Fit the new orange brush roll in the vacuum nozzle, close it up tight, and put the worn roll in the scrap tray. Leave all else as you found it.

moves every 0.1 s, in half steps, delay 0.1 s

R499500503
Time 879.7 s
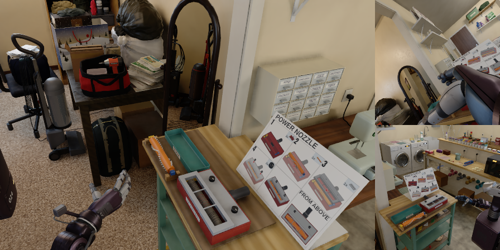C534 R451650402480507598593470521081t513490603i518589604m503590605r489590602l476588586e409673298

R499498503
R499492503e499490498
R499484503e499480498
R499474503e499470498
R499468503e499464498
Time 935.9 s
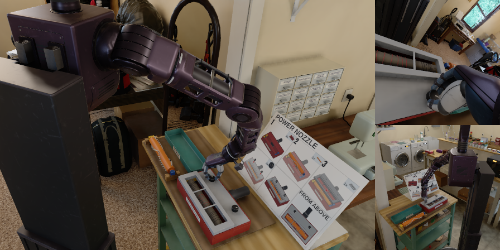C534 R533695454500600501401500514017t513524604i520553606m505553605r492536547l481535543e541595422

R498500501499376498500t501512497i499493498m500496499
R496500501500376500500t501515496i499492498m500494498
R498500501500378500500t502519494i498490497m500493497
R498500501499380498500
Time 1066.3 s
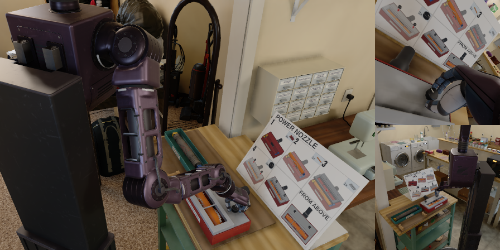C534 R550695417500600499599500517025t515520605i520558606m505557605r492536548l481535544e484623369

R497500508502376499500r500498505l501498504
R497502508503376501500r500500504
R497500508501376502500r500500503l500500502
R500496504501376502500r500500503l500500501e656414591
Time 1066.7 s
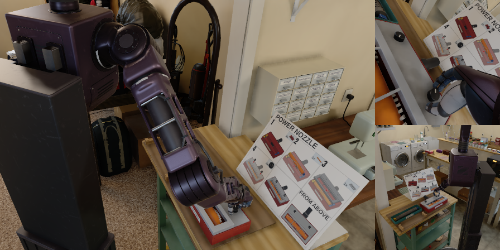C534 R550696418501600500559499581031t513518605i520561605m505561605r492534552l482533548e513603360

R502494499500376500500r500500502l500500501
R498494494498374501500l501499501
R498494494498376501500
R498496494497376503500
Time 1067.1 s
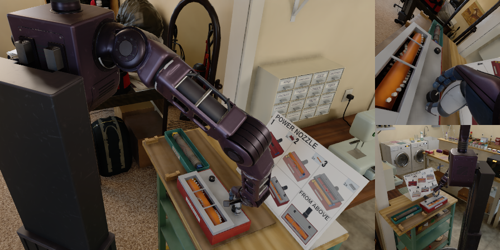C534 R550696418502600501480499598031t513517605i520561605m505561605r492534555l482533549e536592377

R499496496496374501500
R497498497496374501500
R497498499496376501500
R497496499496376501500
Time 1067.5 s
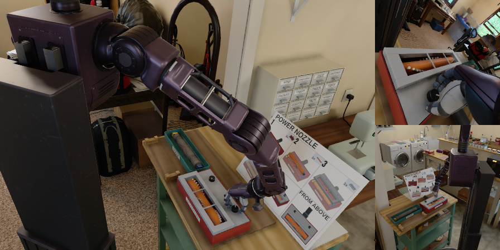C534 R550695418501600502415500552031t513518605i520561605m505561605r492534555l482533550e539597391

R499496498497374499500
R499496498497376499500
R501496497497376499500
R501496497496376500500
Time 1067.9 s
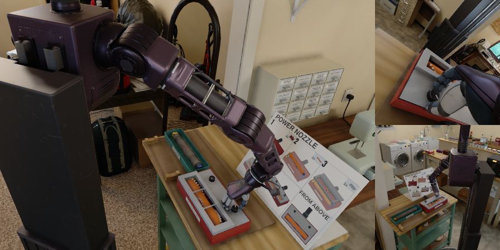C534 R550695418500600502404501472031t513518605i520561605m505561605r492534555l482533550e540599403

R500496496497376499500
R499496496497376499500
R499496498497376499500
R499498498497378499500
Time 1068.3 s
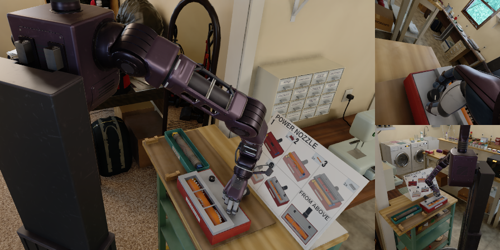C534 R550695418500600501456501410031t513518605i520561605m505561605r492534555l482533550e541597407

R499498498499380498500
R500498500500384500500
R498498501500396500500
R498498501499420498500
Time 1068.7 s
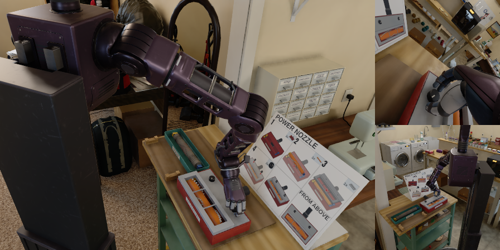C534 R550695418499600500536500407031t513518605i520561605m505561605r492534555l482533550e543594406

R497500499499456498500
R498500501
R500500500500498500500
hold
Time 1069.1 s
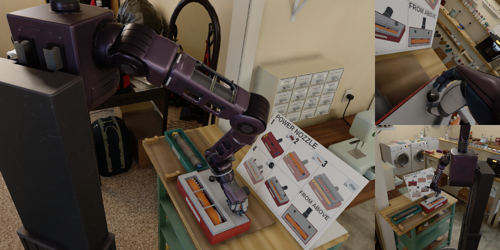C534 R550695417500600500567500426031t513518605i520561605m505561605r492534555l482533550e543593405

Rt500503500i500499500m500498500
R498498501t500506500i500496500m500496500
R499498503m500496500
R499498503500502500500t500505500i500496500m500496500
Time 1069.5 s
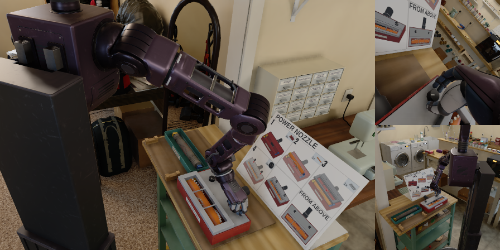C534 R550695417500600500567500426025t513521605i520559605m505558605r492534555l482533550e543593404

R499498503500504500500t500500499i500496500m500496500
R500498500500506500500t500499499i500496500
R500500500500508500500t501513496i500496499m500495498
R498500501500520500500t503529489i499489496m500489495r500500498l500500498
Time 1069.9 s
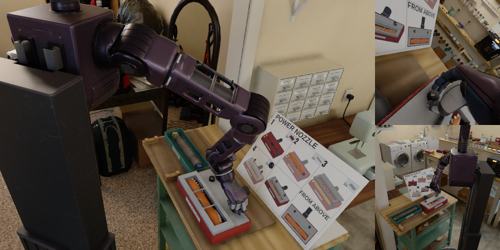C534 R550695418499600500565500424021t512521604i520555605m505555605r492534555l482533550e543593405

R496498501499534498500
R500498500499564498500t504530487i498488496m499487494r500500497l501500498
R499498498500594500500t505533484i497486494m499484492l501500498
R499498498500616500500i497485494r500500498
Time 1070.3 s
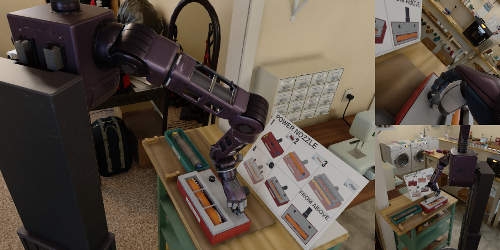C534 R550695418500600500539500408016t512525604i520554604m505555605r492534553l483533547e543594406

R499498498500620500500t505534483r500500498l500500498
R497498499500622500500r500500498l500500498
R497498499500622500500t505533483r500500498
R496498500500622500500t505530486i499487495m499486493r500500498l500501498
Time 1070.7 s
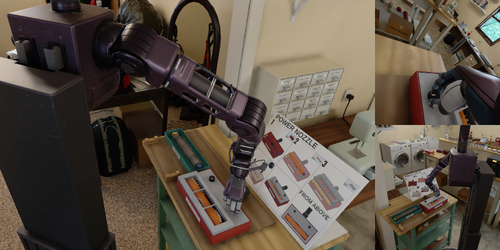C534 R551695418500600500459500409016t512526604i519554604m505555605r492534550l483533545e542597407

R496498500500622500500t505527488i499489496m500487494r500501498
R496500501500622500500t504525490i499490497m500488495
R496500501500622500500t503523491i498491497m500489495l500501499
R496498500500620500500t503522492m499489496r499501499
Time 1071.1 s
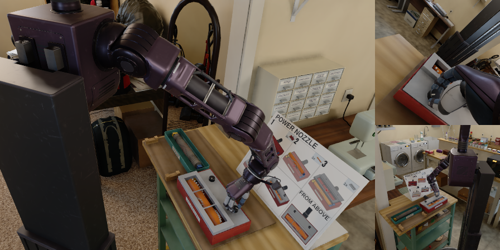C534 R551695418500600500405500469016t513526604i520554605m505555605r492534548l482534543e540599405

R496500501500622500500t503521492i498491497m499490496
R496500501500622500500m500490496l500501500
R497498503502620499500t503523492r500501499
R497498503502620499500t503526489i498488496m500488495
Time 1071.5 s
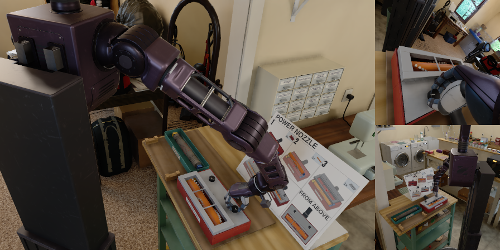C534 R550695417500600500413500550016t513525604i520554605m505554605r491535548l482535543e539598394

R497498503500622500500t503527489
R498500505500622500500
R498500505502622499500t502526489
R498500507502620499500
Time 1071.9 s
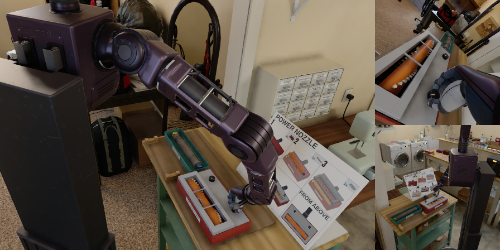C534 R550695417500600500478500598016t514525604i520554605m505554605r492536547l482535543e537592379

R498500507500618500500t501525489i498490496m500490495
R498500507500616500500
R500500504500618500500t502525490i499491497
R503498503501620497500t504527489i499490497m500489495
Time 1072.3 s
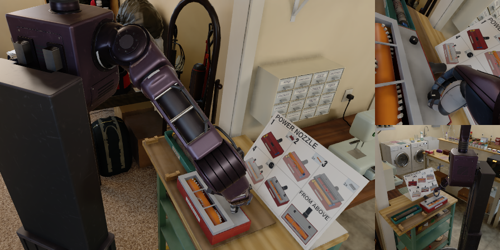C534 R550695418499600500555501583016t512525604i519553604m505554604r492536547l482535543e520598363

R503498503501622497500t504530487i499488496m499486494
R501500502499614498500t504531486e344610590
R501500502497600499500t503531486i498486495m499485493e406574589
R501500502497568497500t502529487e461538558
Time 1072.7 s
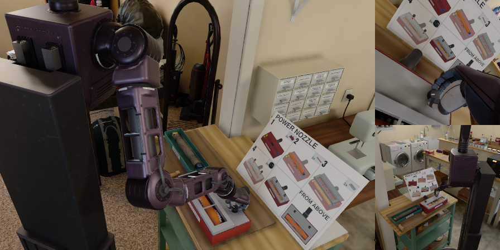C534 R550695418499600501598501519016t513526604i521554605m504554604r492536547l482535543e485622368

R501500502499534498500t502527489i497487496m501487495
R500500500499508498500t502525490i497489496m501488495
Rt501523492i498490497m500489496
Rt501521493i499492497m499491496
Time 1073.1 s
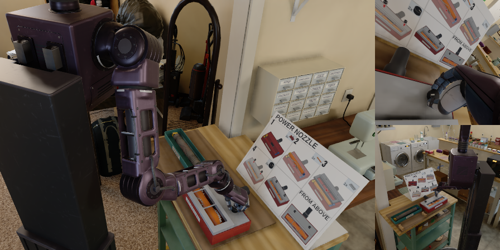C534 R550695418500600500600500496016t513525604i520554605m506554605r492536547l482535543e479627376

Rt500514496i499495499m499494498
R500500500500494500500t500504499i499499500m500498500
R501500502500486500500t500499500i499501500m501501500
R501500502500466500500t500497500i500503500m501504500
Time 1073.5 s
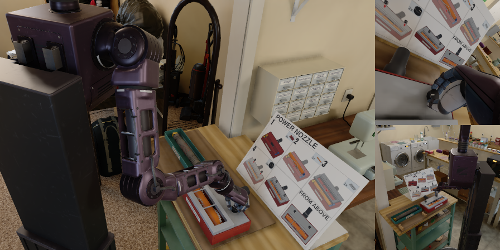C534 R550695417500600500600500498018t514523605i520554605m505554605r492536547l482535543e479627375

R499500503499442498500t500495500i500505500m501506500
R499500503499412498500t499494499i500507500m500506500r500498502l500500502
R498500505500390500500i500504500r500498505l500498504
R496500506501378502500t499498500r500499504l501497504
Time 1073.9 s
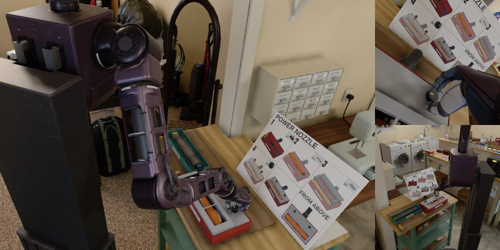C534 R551695417501600499592500540030t513518604i520560605m506560605r492535548l482535544e488620366

R496502506501376502500t499501500r500500503l500498504
R495502504501376502500r500500502l500500502
R498498501501376502500t500501500l500500502e652414586
R501494497500376500500r500500502
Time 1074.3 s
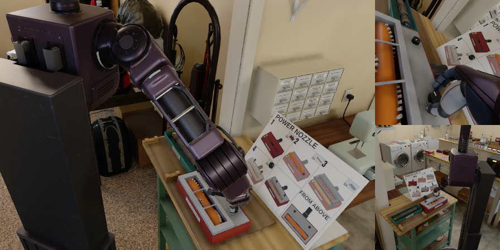C534 R550696419501600500534499594031t513517604i520561605m506561605r492534552l482533548e521599364

R498494494498374501500
R498496494498374501500r500500502l500500501
R497496493496374501500
R498498494496376501500
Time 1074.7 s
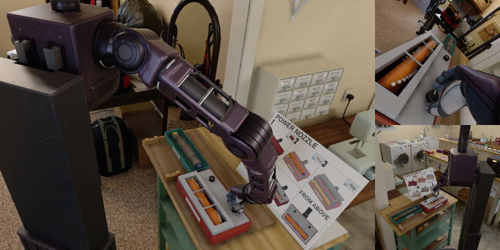C534 R550696418501600501453500588031t513517604i520561605m506561605r492534554l482533550e537593380

R499498496496376501500r500500501
R497496499496374501500
R497496499496376501500
R497496497498378501500
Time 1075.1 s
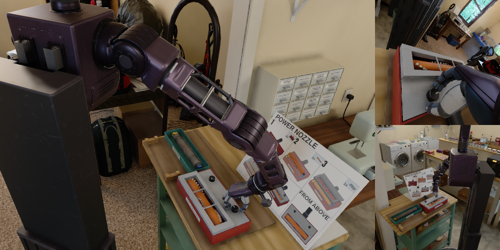C534 R550696418501600501403501525031t513517604i520561605m506561605r492534556l482533550e539598395

R499498496498376501500
R499496496498376501500
R497496497496374501500
R499496496497376499500
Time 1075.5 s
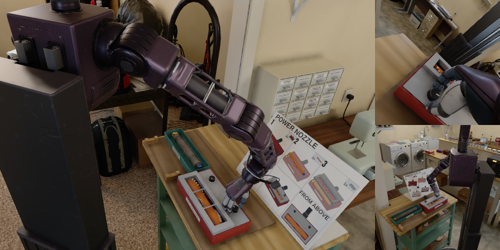C534 R550695418500600501416501446031t513517604i520561605m506561605r492534556l482533550e540599405

R499498498497376499500
R499498496497378499500
R497498499498378501500
R497498499498378501500
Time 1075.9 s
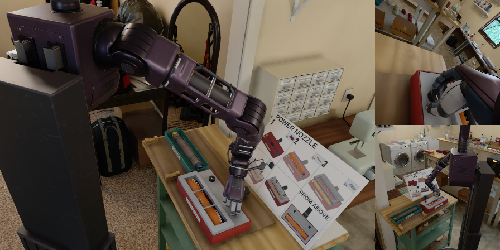C534 R550695418500600500484500401031t513517604i520561605m506561605r492534556l482533550e541596408

R499498498499384498500
R498498501499396498500
R498498501500416500500
R498500501500452500500
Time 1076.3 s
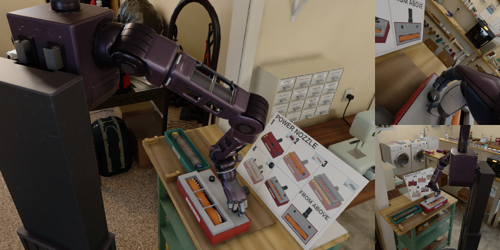C534 R550695418500600500556500417031t513517604i520561605m506561605r492534556l482533550e543594406

hold
R498500501
hold
R498498501500500500500
hold
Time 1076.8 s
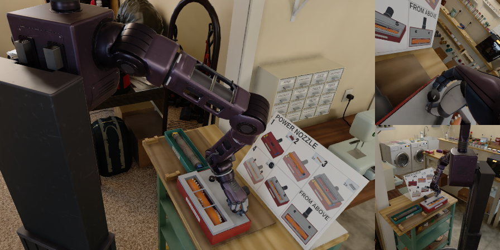C534 R550695418500600500567500426031t513517604i520561605m506561605r492534556l482533550e543594405

Rt500505500i500496500m500495500
hold
R500498500499502498500i500496500
Rt500504500i500496500m500496500
R498500501500504500500t500504500i500496500
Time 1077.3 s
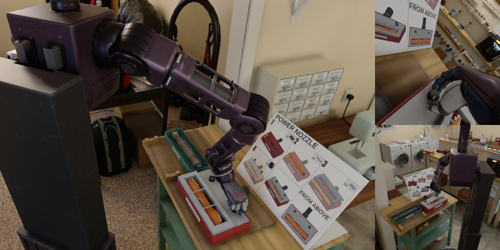C534 R550695418500600500567500426022t513521604i520557605m506556605r492534556l482533550e543593404

R498500501500506500500t501511497i499496499m499495498r500500499
R498500501500512500500t503530487i498487495m499486493r500500498l501500498
R498498501500526500500t506543474i497479491m499479488
R500498500500544500500r500500497
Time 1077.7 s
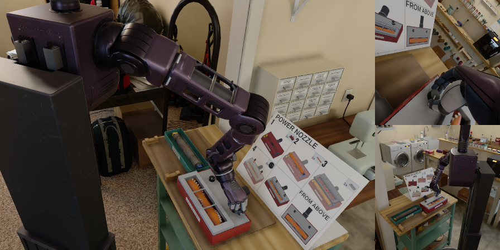C534 R550695418500600500563500422016t512525604i520554605m505554604r492534554l482533549e543594405

R499498498500576500500i497478491m500478489l501500498
R499498498500604500500t506538477i496480491m503480490r500500498
R499498498500620500500t505534482i498482493m503483492r500500498l500500498
R499498498500622500500t501529487i503484495m503487494r500500498l500500498
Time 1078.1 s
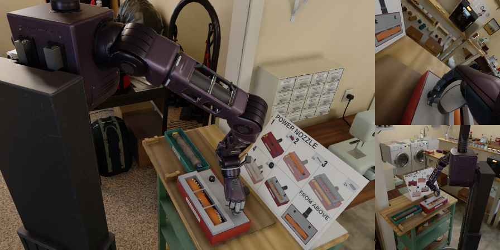C534 R550695418500600500512500401015t515526604i515555605m501552604r492534552l483533547e542595407

R497498499500622500500t498523491i502487496m504490496r500500498
R497498499500624500500t496518494i500490497m504492497r500500498l500500498
R499500498500622500500t496513496i499493498m502494498r500500498l500501498
R499500498500622500500t498510497i498496499m501495498r500501498
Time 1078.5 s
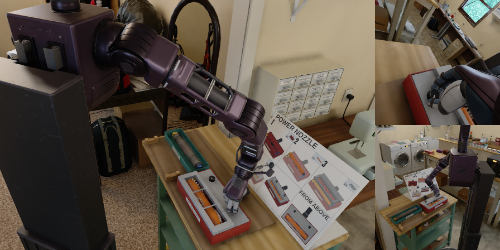C534 R550695418500600500435500424016t512525604i521554605m505554605r492534549l482533544e541598407

R498500501499622498500t500507498i499498499m500496498
R496500501499622498500t502506499m500497499l500501500
R498500501500622500500t503510498i499496499m500494498r499501499
R498500501502620499500t503518495i498492498m500491497r499501500
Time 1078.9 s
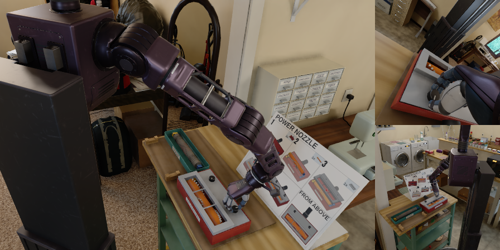C534 R550695417500600499400500498018t510524604i520554605m505554605r492535548l482534543e539600402

R498500501502620499500t504526489i498488496m499487494
R498498501500620500500t504525490r500501500
R499498503500622500500t504523491i498489496m499489495r500501499
R497498503502622499500t504521492l500501499e493468432
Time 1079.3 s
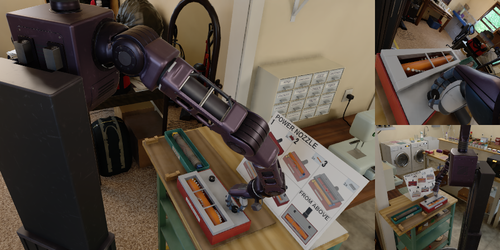C534 R550695417500600500431500572016t511525604i520554605m505554605r491536548l482535544e538596389

R497500503502622499500t503520493i498490497m500490496
R498500505502622499500t502519493m500491497
R496500506500622500500i498491497m500492497
R498500505500622500500t502519494i499493498m500493498
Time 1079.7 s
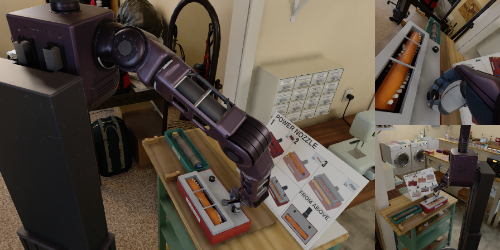C534 R550695418500600500507500600017t512524604i520553605m505553605r491536547l482536543e534592375

R499500503500620500500t503518495i499494498m500494498e335596421
R501498502502622499500
R501498502501624497500t504516495i499494498
R501500502499620498500t503515495i499494498m500494497e321624575
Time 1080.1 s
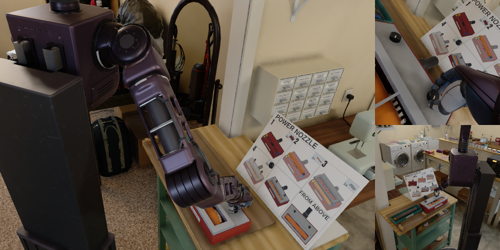C534 R550695418499600500578501562017t512524604i520553605m505553605r491536547l482536543e506607360

R499500503497606499500t502514496m500495498e375594597
R497500503497586499500e427558582
R499500503499550498500t501518494i498491497m500492497
R499500503t502519493i498490497m500491496
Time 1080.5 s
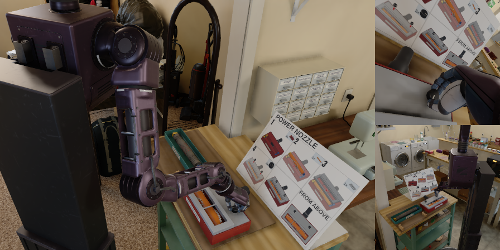C534 R550695417499600500600501501017t513524604i520554605m505553605r491536547l482536543e480626374

R499500503499502498500t502521493i498489497m500490496
hold
hold
Rt501510497i499495498m500496498e508496493
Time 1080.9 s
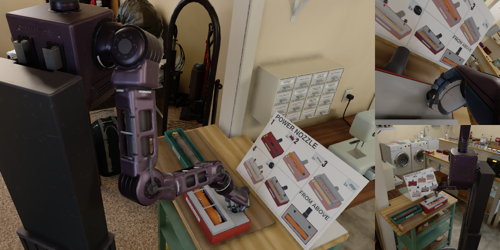C534 R550695417500600500600500497017t513524604i520554605m505553605r491536547l482536543e478627377

R499500503500492500500t500500499i500501500m500501500
R499500503500478500500t500498500i500503500m500503500
R499500503500458500500t500496500i500505500m500504500e540468450
R500498504500430500500t500495500i500506500m500507500r500499502l500499502
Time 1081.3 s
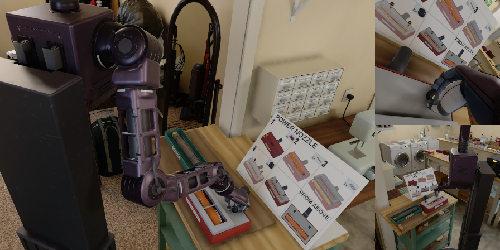C534 R550695417500600500600500506021t513522604i520556605m505555605r491536547l482536543e480626374

R500500504500402500500t499495500m500506500r500499503l500499503
R499500503502386499500t499497500i500502500r500497504l500499503
R499500503503382501500t500499500r500499505l501498503
R497498503501378502500l501498503
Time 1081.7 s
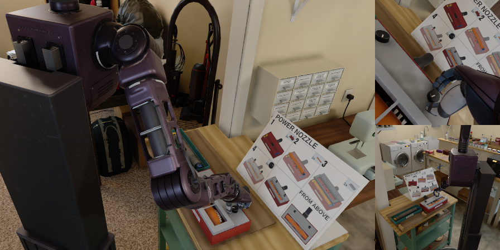C534 R550696418501600500576499565031t513517604i520561605m505561605r491534551l481534546e499612361

R499498503500378500500l500500502
R500496500500380500500r500500502l500500502e630432590
R501496497498380501500t499501500
R500496496499378503500r500500502
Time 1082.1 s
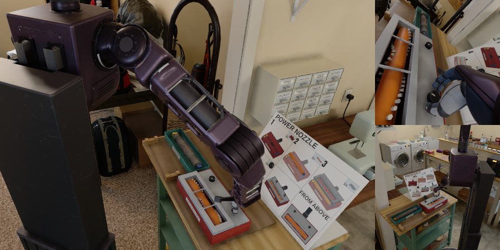C534 R550696418501600501505499600032t513517604i520561605m505561605r492534554l482533549e530594370

R501496497499380503500l500500501
R497496499496380501500
R496498500496380501500
R498498501498380501500
